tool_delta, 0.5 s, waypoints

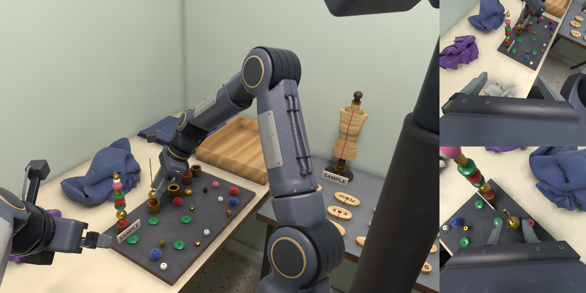R -162 617 798, -48 87 -14, -28 0 96, 40. L -245 461 452, 9 76 65, 99 0 -14, 110. Camera 1489, 2 51 86, 100 -3 0

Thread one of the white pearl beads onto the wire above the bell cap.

R435455456500500500489 L500500500
